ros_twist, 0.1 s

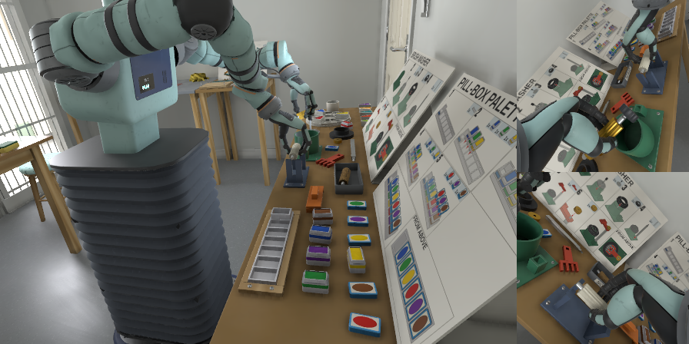R 460 2 81, 0 2 -100, 100 0 0, 17, tips 12 25 104, 17 54 105, 3 55 105. L 459 204 122, 0 -1 -100, -87 50 0, 17, tips 13 -24 104, 18 -54 106, 4 -55 105. Base. Camera 586 -771 386, -26 87 -42, 97 24 -11

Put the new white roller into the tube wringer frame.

right_twist: {linear: {x: 0.004, y: 0.014, z: -0.015}, angular: {x: -0.06, y: 0.07, z: 0.00}}
right_gripper: {position: 0.002}
right_thumb: {thumb_x: 0.000, thumb_y: 0.000, thumb_z: 0.000}
right_index: {index_x: 0.000, index_y: 0.000, index_z: 0.000}
right_middle: {middle_x: 0.000, middle_y: 0.000, middle_z: 0.000}
left_twist: {linear: {x: 0.000, y: 0.000, z: 0.000}, angular: {x: 0.00, y: 0.00, z: 0.00}}
left_gripper: {position: 0.002}
left_thumb: {thumb_x: -0.009, thumb_y: -0.002, thumb_z: -0.004}
left_index: {index_x: 0.000, index_y: 0.000, index_z: 0.000}
left_middle: {middle_x: 0.008, middle_y: -0.019, middle_z: 0.001}
cmd_vel: {linear: {x: 0.000, y: 0.000}, angular: {z: 0.00}}
